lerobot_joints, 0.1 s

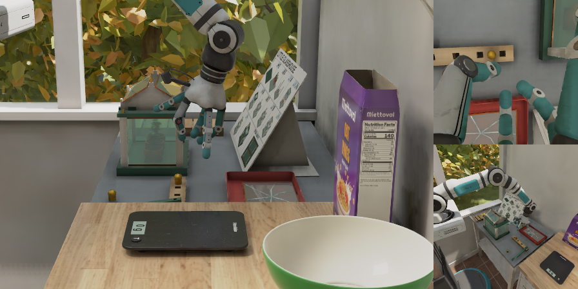R joints 10 67 68 3 65 -52, 624 -85 137, -33 10 -94, 73 66 -18, 31, tips 0 -23 147, 110 -36 132, 14 19 146, -14 19 147, -113 -37 129. Torso joints 912. Base. Camera 809 -1714 594, -7 96 -28, 100 8 1
{"j1.pos": 9.7, "j2.pos": 66.6, "j3.pos": 68.5, "j4.pos": 2.7, "j5.pos": 64.6, "j6.pos": -51.9, "grip.pos": 19, "thumb_x.pos": 0.0, "thumb_y.pos": -23.1, "thumb_z.pos": 146.6, "index_x.pos": 110.4, "index_y.pos": -35.6, "index_z.pos": 131.5, "middle_x.pos": 13.6, "middle_y.pos": 18.7, "middle_z.pos": 146.1, "ring_x.pos": -14.1, "ring_y.pos": 19.0, "ring_z.pos": 146.6, "little_x.pos": -112.8, "little_y.pos": -36.7, "little_z.pos": 129.0, "t1.pos": 912.4, "forward.pos": 0.0, "left.pos": 0.0, "turn_left.pos": 0.0}

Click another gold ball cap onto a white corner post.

{"j1.pos": 11.5, "j2.pos": 71.2, "j3.pos": 67.2, "j4.pos": 1.8, "j5.pos": 61.2, "j6.pos": -53.2, "grip.pos": 19, "thumb_x.pos": 0.0, "thumb_y.pos": -23.0, "thumb_z.pos": 146.7, "index_x.pos": 114.2, "index_y.pos": -36.6, "index_z.pos": 127.7, "middle_x.pos": 13.5, "middle_y.pos": 18.6, "middle_z.pos": 146.2, "ring_x.pos": -14.0, "ring_y.pos": 18.9, "ring_z.pos": 146.6, "little_x.pos": -112.9, "little_y.pos": -36.7, "little_z.pos": 129.0, "t1.pos": 912.5, "forward.pos": 0.0, "left.pos": 0.0, "turn_left.pos": 0.0}
